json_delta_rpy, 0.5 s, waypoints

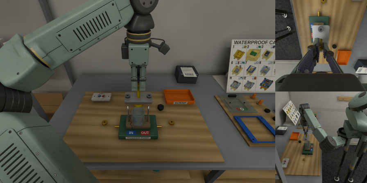R 601 -3 1097, 0 0 -100, 100 0 0, 9. Base. Head 0 39. Camera 241 0 1358, 78 0 -63, 0 -100 0

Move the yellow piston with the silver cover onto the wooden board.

{"arm": {"position": {"x": 165.6, "y": -6.1, "z": -93.3}, "rotation": {"roll": 0.0, "pitch": -0.2, "yaw": 0.0}, "grip": 0.00}, "base": {"forward": 0.0, "left": 0.1, "turn_left": 0.0}}
